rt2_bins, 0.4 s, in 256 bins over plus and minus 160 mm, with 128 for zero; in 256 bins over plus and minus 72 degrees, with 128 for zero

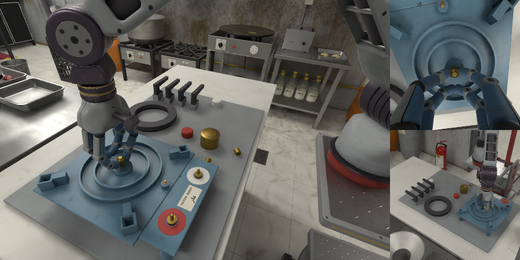R 840 322 92, 0 1 -100, 14 99 1, 11, tips 18 -14 145, 18 13 145, -18 5 144, -18 -6 145. Base. Camera 553 557 417, 31 -74 -59, -91 -41 4

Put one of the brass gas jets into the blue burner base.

0 127 125 130 128 128 107 255 128 128 128 128 128 128 128 128 128 128 128 128 128 128 128
